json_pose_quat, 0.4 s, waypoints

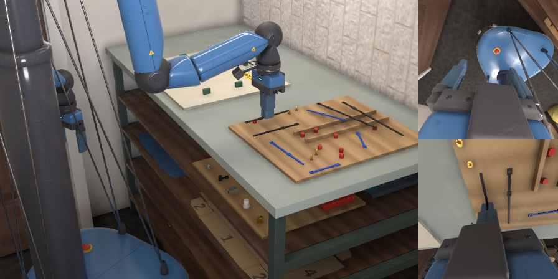R 365 -410 821, 0 0 -100, -40 -92 0, 4. L 151 216 628, 0 0 -100, 0 -100 0, 94. Base. Camera -876 -1206 1508, 69 56 -46, 62 -79 -4
{"right": {"position": [0.365, -0.410, 0.821], "rotation": [0.000, 0.979, -0.204, 0.000], "gripper": 0.004}, "left": {"position": [0.151, 0.216, 0.628], "rotation": [0.000, -1.000, 0.000, 0.000], "gripper": 0.094}, "base": [0.000, 0.000, 0.000]}

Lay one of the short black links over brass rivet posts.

{"right": {"position": [0.388, -0.365, 0.843], "rotation": [0.001, 0.991, -0.136, 0.000], "gripper": 0.000}}
